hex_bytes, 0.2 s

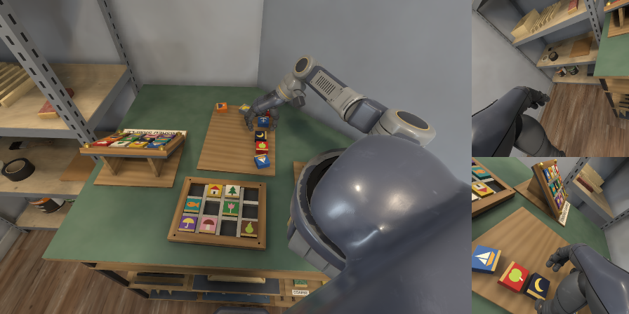R 91 520 590, 0 100 -1, -100 0 10, 56, tips 15 11 124, 24 82 126, 6 82 125, -10 40 66, -21 39 59. L -482 386 -59, 0 100 0, 68 0 -73, 96, tips 15 12 123, 21 -106 124, 4 -106 125, -13 -107 122, -28 -104 102. Base. Head -43 49. Camera 591, 0 76 66, 100 0 0

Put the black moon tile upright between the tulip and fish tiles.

7D47F58AD80880183F6A3800800800800800800800800800800800800800800800800800800800800800000800800800800800800800800800800800800800800800800800800800800
